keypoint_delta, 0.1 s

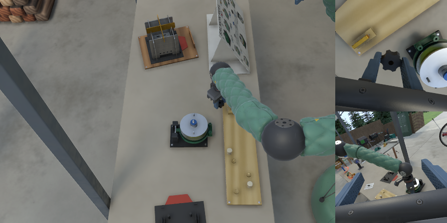R 334 923 1092, -74 7 -66, -66 12 75, 110. L 92 1336 908, 0 100 0, -77 0 -64, 37. Camera 1484, -9 83 55, 99 10 0

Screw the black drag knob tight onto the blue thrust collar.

R500500500501500500500499500 L481494484521501491479501510
